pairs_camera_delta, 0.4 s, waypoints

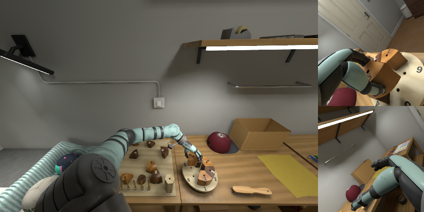R 426 434 160, -25 -45 86, 97 -18 18, 81, tips 13 -10 103, 18 89 104, 3 90 105. L 204 316 644, 24 91 35, -84 1 54, 52, tips 12 -7 105, 18 -71 105, 3 -72 105. Base. Head 46 28. Camera 1539, -1 -88 -48

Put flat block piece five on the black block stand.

R: position x=+0 y=+0 z=+0 thumb thumb_x=+0 thumb_y=+0 thumb_z=+0 index index_x=+0 index_y=+0 index_z=+0 | L: position x=+3 y=+41 z=+22 rotation rx=+0.0 ry=-0.3 rz=+0.5 grip=-15 thumb thumb_x=+1 thumb_y=-18 thumb_z=-1 index index_x=-1 index_y=+9 index_z=-1 middle middle_x=+0 middle_y=+6 middle_z=-1 | base forward=+0 left=+0 turn_left=+0.0 | head pan=-0.1 tilt=+0.0
